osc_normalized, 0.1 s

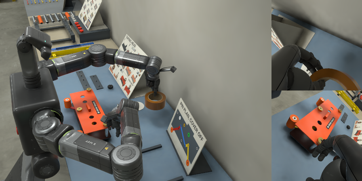R 296 -104 183, 0 0 -100, -16 99 0, 44, tips 15 17 124, 24 76 125, 6 76 125, -10 40 66, -22 39 59. L 618 124 165, -9 -19 -98, -42 -88 21, 14, tips 15 -33 124, 23 -62 125, 6 -62 125, -10 -42 56, -22 -42 51. Base. Camera 11 -1030 1063, 32 76 -56, 92 -39 1

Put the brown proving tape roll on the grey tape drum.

[0.000, 0.000, 0.000, 0.000, 0.000, 0.000, 0.08, 0.000, 0.000, 0.000, 0.000, 0.000, 0.000, 0.000, 0.000, 0.000, 0.000, 0.000, 0.000, 0.000, 0.000, 0.000, -0.146, 0.073, 0.009, 0.000, 0.000, 0.000, 1.00, 0.000, 0.000, 0.000, 0.000, 0.000, 0.000, 0.000, 0.000, 0.000, 0.000, 0.000, 0.000, 0.000, 0.000, 0.000, 0.000, 0.000, 0.000]
